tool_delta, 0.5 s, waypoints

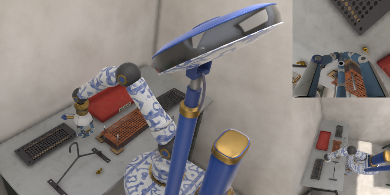R -246 1050 1013, 1 100 0, 44 0 90, 11, tips 0 -13 146, 12 6 146, -12 7 146. Base. Camera 1130, 4 61 79, 100 -7 0

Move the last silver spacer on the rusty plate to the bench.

R500499559500501500489t500506497i491495495m509495495 B500500500
